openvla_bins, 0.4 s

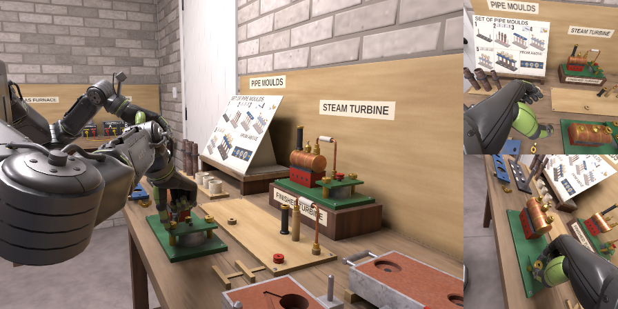R -132 149 745, 2 98 18, 34 -18 92, 5, tips 15 31 123, 16 60 125, 6 44 73, -10 40 65, -21 39 58. L -221 -44 1013, 46 83 -31, -71 13 -69, 62, tips 15 -8 124, 21 -85 125, 4 -86 126, -13 -86 122, -28 -88 109. Camera 1196, -1 -98 -18

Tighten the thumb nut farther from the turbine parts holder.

128 128 127 128 128 128 0 130 136 117 131 122 117 128 128 126 128 128 127 129 128 125 128 128 127 128 128 128 165 128 128 128 128 128 128 128 128 128 128 128 128 128 128 128
